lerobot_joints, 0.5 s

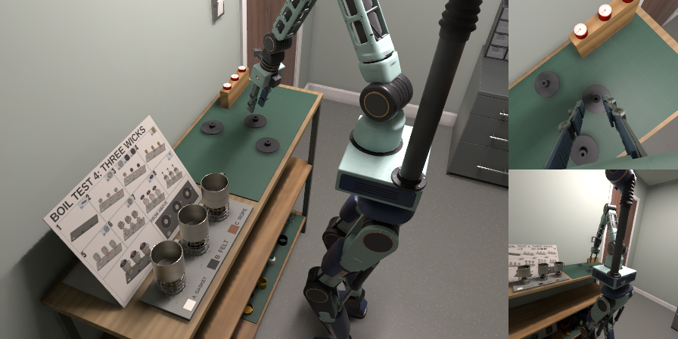R joints 18 25 -4 125 9 12 -7, 468 -176 97, 28 -11 -95, -39 -92 -1, 41. Torso joints 416. Base. Camera -32 1083 1004, 28 -69 -67, -93 -38 0
{"j1.pos": 18.2, "j2.pos": 25.5, "j3.pos": -4.2, "j4.pos": 125.2, "j5.pos": 8.6, "j6.pos": 11.7, "j7.pos": -6.8, "grip.pos": 30, "t1.pos": 416.2, "forward.pos": 0.0, "left.pos": 0.0, "turn_left.pos": 0.0}

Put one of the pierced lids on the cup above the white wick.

{"j1.pos": 20.5, "j2.pos": 28.8, "j3.pos": -2.5, "j4.pos": 125.0, "j5.pos": 9.0, "j6.pos": 8.2, "j7.pos": -8.1, "grip.pos": 30, "t1.pos": 416.2, "forward.pos": 0.0, "left.pos": 0.1, "turn_left.pos": 0.0}
